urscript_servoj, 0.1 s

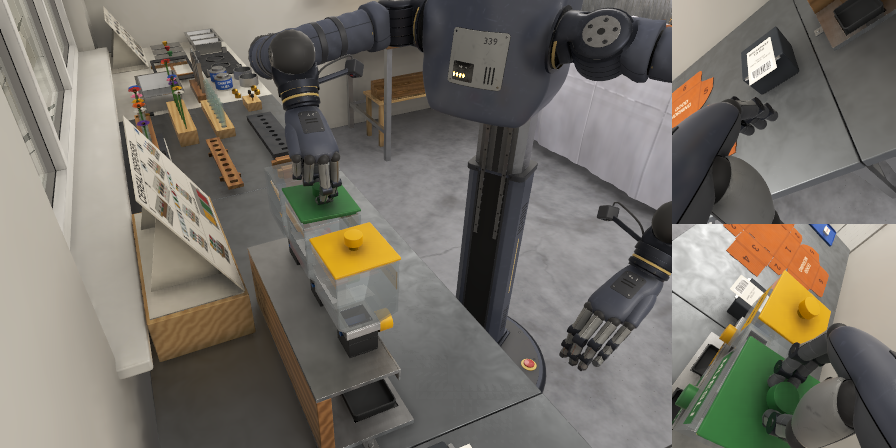R joints 84 26 -70 85 81 -72 -4, 598 -34 386, 2 -8 -100, 51 86 -6, 19, tips 15 28 124, 24 61 126, 6 63 125, -10 42 56, -22 42 51. L joints 41 89 -73 113 64 -24 17, 430 398 165, 0 0 -100, -94 34 0, 96, tips 15 23 117, 22 -117 118, 4 -118 118, -12 -118 115, -28 -115 95. Torso joints 809. Base. Camera 1150 464 819, -63 -54 -56, -62 78 -5
servoj([1.4631, 0.4601, -1.2284, 1.4857, 1.4205, -1.2651, -0.0669]) # right
rq_move(204) # right
set_thumb([0.015, 0.028, 0.124]) # right
set_index([0.024, 0.061, 0.126]) # right
set_middle([0.006, 0.063, 0.125]) # right
set_ring([-0.010, 0.042, 0.056]) # right
set_little([-0.022, 0.042, 0.051]) # right
servoj([0.7141, 1.5599, -1.2785, 1.9756, 1.1197, -0.4237, 0.2901]) # left
rq_move(0) # left
set_thumb([0.015, 0.023, 0.117]) # left
set_index([0.022, -0.117, 0.118]) # left
set_middle([0.004, -0.118, 0.118]) # left
set_ring([-0.012, -0.118, 0.115]) # left
set_little([-0.028, -0.115, 0.095]) # left
set_torso([0.809])
set_base([0.000, 0.000, 0.0000])

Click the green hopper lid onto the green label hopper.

servoj([1.4581, 0.4566, -1.2265, 1.4859, 1.4202, -1.2591, -0.0627]) # right
rq_move(244) # right
set_thumb([0.017, 0.050, 0.117]) # right
set_index([0.022, 0.050, 0.122]) # right
set_middle([0.005, 0.052, 0.120]) # right
set_ring([-0.010, 0.042, 0.057]) # right
set_base([0.000, 0.000, -0.0005])
